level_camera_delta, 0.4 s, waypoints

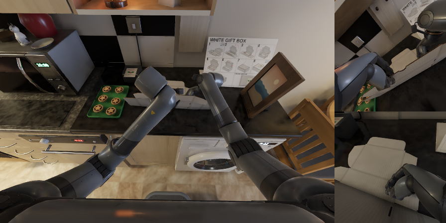R 105 567 512, -58 72 -39, 2 48 88, 0, tips 17 40 123, 24 51 125, 6 48 123, -13 41 61. L -28 404 413, 0 99 15, -2 15 -99, 0, tips 16 -38 123, 24 -51 123, 6 -52 124, -13 -42 57. Base. Head 1 52. Camera 590, 0 79 61, 100 0 0

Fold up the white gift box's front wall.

R501508498498500500500t501503499i500498499m500503501r500500500 L500494517491499500501t504472487i499513494m500513493r500499499 B500500500
